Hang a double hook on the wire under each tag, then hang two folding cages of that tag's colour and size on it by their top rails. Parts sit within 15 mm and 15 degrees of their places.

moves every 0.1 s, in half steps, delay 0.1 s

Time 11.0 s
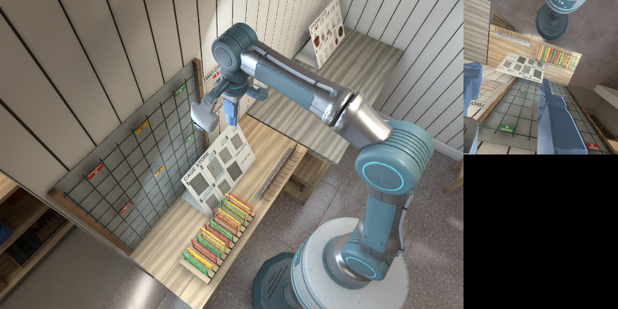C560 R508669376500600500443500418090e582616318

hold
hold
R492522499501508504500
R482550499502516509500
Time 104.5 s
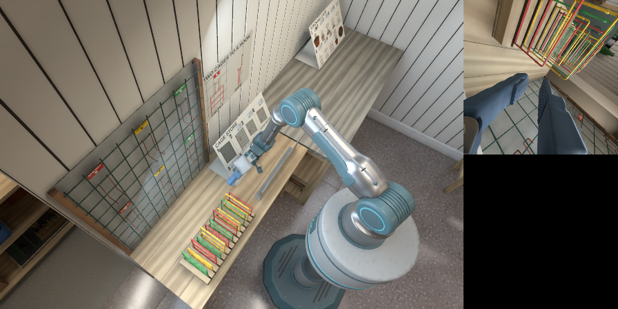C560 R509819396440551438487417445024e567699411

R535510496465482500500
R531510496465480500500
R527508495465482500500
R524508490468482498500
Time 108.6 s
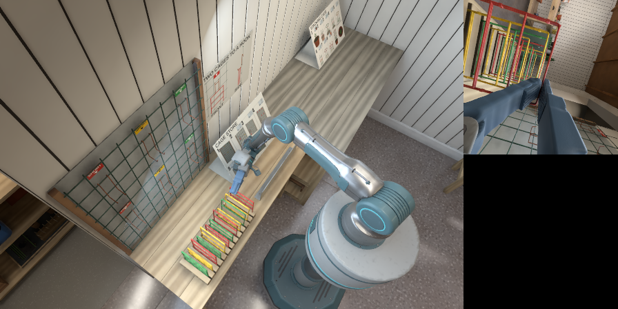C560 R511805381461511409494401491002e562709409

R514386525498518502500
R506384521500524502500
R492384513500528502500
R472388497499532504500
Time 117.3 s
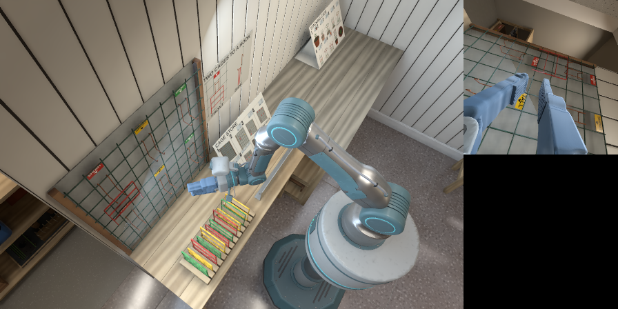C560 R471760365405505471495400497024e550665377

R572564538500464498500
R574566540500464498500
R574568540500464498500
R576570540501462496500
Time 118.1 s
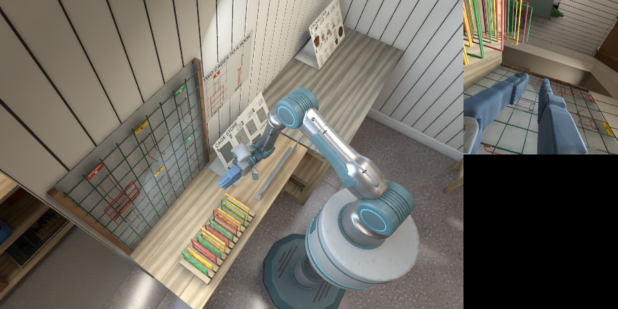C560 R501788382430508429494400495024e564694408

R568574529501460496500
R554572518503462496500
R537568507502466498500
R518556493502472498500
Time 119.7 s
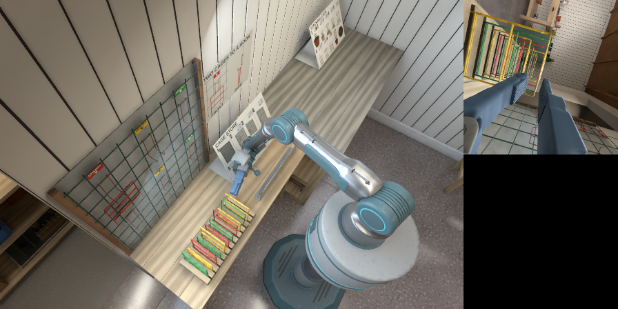C560 R510811379464510407494401491024e560719407

R485502473
R486502475500500500476
R491504484
R497504493
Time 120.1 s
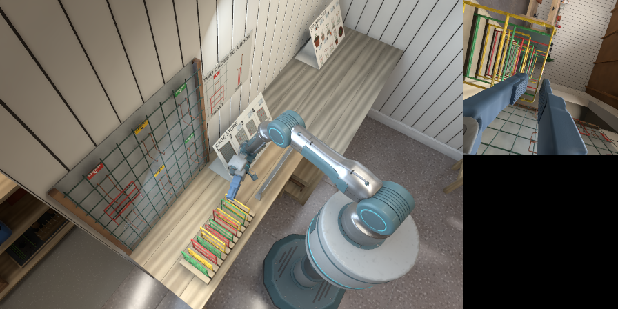C560 R507812374464510407494401491023e557719404

hold
hold
hold
hold
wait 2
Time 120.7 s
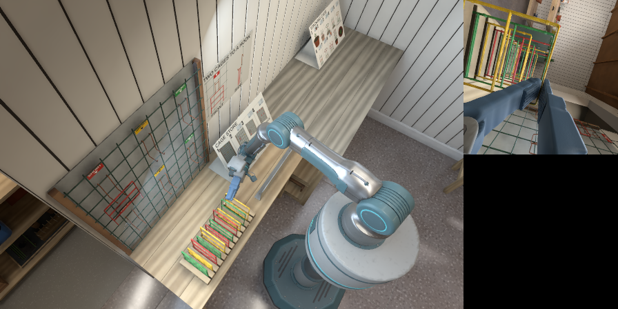C560 R507813374464510407494401491002e557720404

R500498498
R499498496
hold
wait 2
R502470498
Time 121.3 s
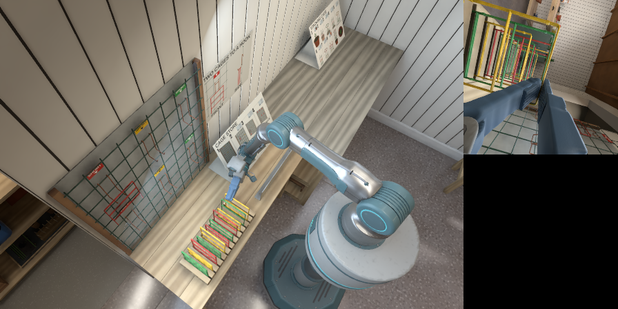C560 R506813374464510407494401491002e557720404

R502444498
R500420498
R500414498
R488406508500500500500
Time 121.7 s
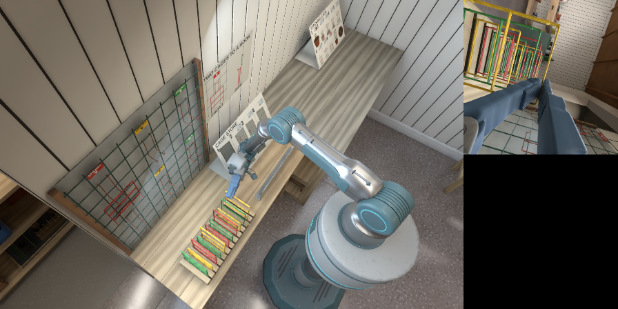C560 R506802374463511408494401491002e557706404

R476404518500502500500
R460402529498506502500
R451402536498508502500
R446404541500510502500
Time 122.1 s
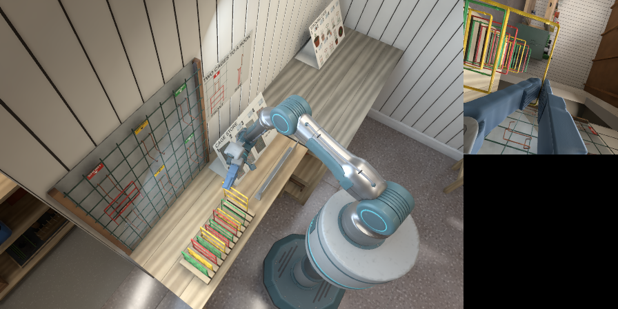C560 R501783378461510409494401491002e558692402

R445404543500510500500
R443404542500510500500
R442406540500514500500
R439424533500524502500
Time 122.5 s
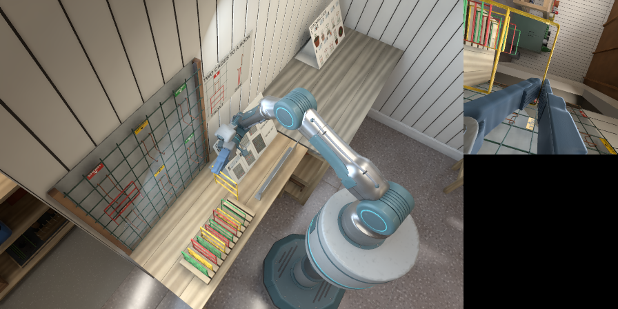C560 R489764387455511411493401491002e560682400

R440448526498534502500
R447478513498540502500
R457502504500542500500
R465524493500542500500
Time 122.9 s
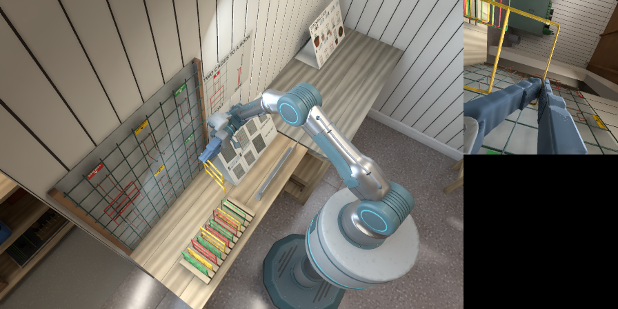C560 R477755392436510423492400494002e560675397

R471534491500542500500
R476542485500542500500
R479546484500542500500
R481550482500542498500
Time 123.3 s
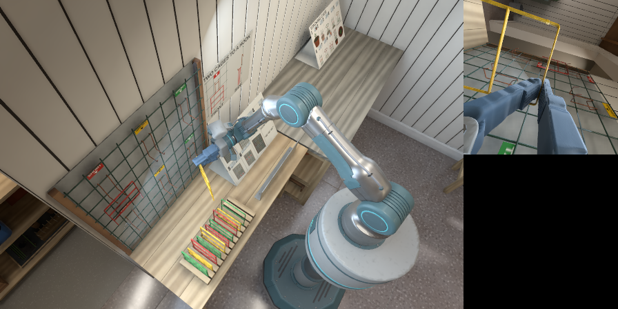C560 R471762390417509445492400497002e558674394

R483552483500542498500
R485554483500542498500
R485554483500542500500
R483552483500540500500
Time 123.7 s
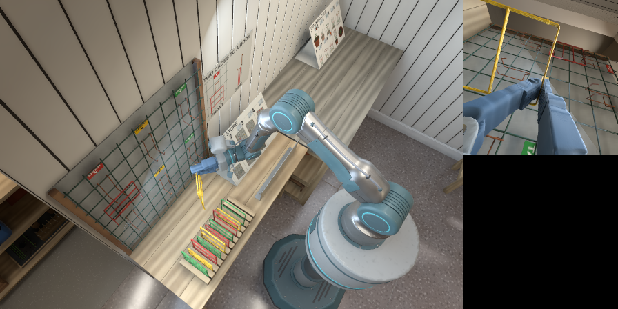C560 R467773387405509471490400499002e550678387

R485552483500540500500
R484550485500540500500
R486550485500540500500
R486546487500540500500
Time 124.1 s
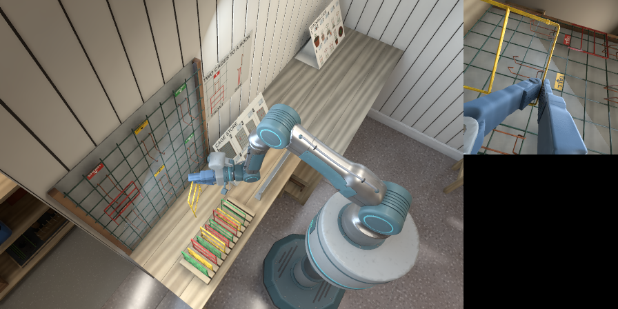C560 R464784385400509497491400502002e540686377

R486546489500540500500
R481544492500538502500
R478540498500536502500
R477528506500530502500
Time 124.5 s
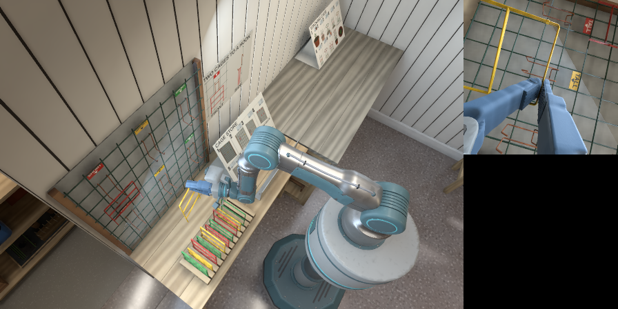C560 R460794383403509523492400504002e531695363

R478518510500524500500
R486508508500514500500
R495500503
hold
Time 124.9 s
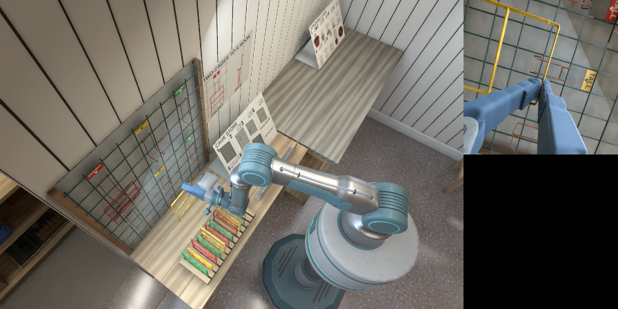C560 R456798384407509537492400505002e529699357

hold
hold
hold
R502496502
hold
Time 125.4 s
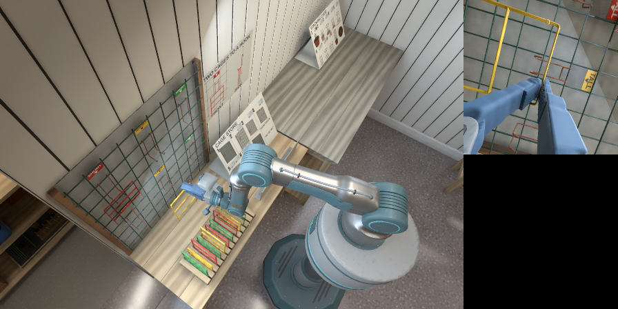C560 R456798384407509536492400505002e529698357

hold
R504496501
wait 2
R488496512
R471496523
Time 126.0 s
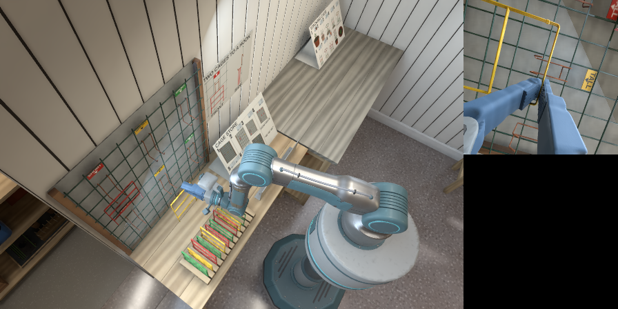C560 R455798385407509536493400505002e529699357

R461494534
R462496532
R469504525
R480516519
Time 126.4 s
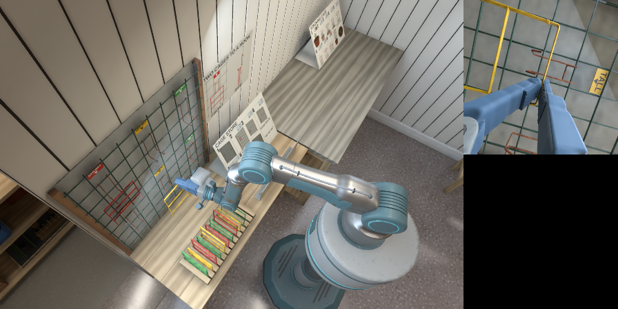C560 R447798391407508536493400505002e530701360

R492522509
R499524504
R498520502
R495514505
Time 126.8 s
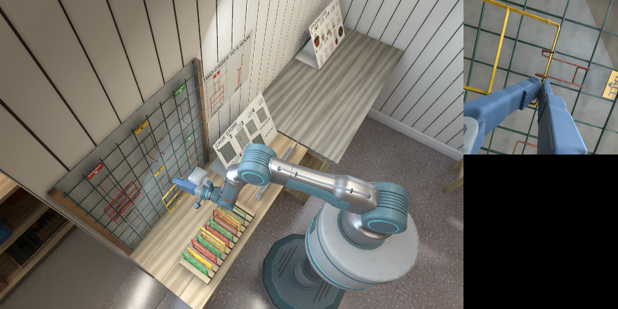C560 R445803393407509536493400505002e529706361

R497504506
hold
R502496500
hold
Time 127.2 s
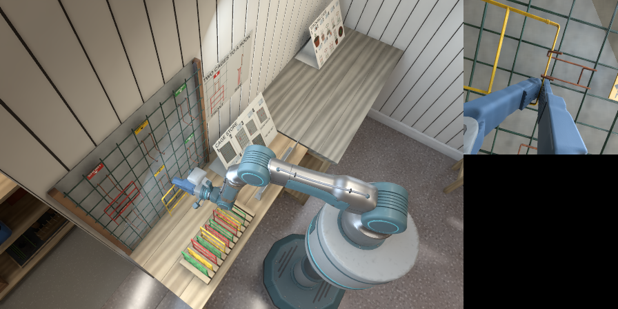C560 R444804393407509536493400505002e529707361

hold
R504494501500500500511
hold
R502492500
R502494500
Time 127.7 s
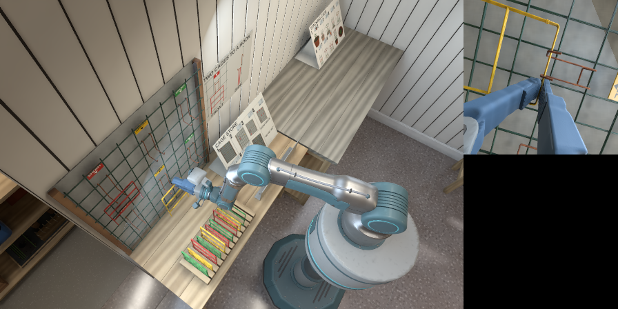C560 R444804393407509536492400505016e529707361

R502494500
hold
hold
hold
